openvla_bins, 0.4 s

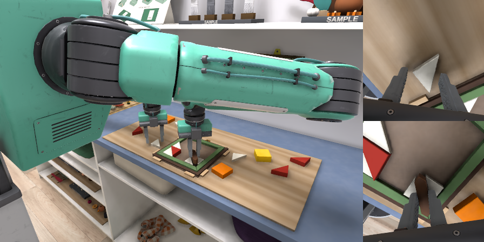R 45 113 795, 2 91 41, 99 -6 10, 16. L -112 76 934, 2 91 41, 98 -10 16, 50. Base. Camera 484, -2 -91 -41

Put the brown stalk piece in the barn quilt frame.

128 138 131 128 128 128 20 128 137 131 128 128 128 115 128 128 128
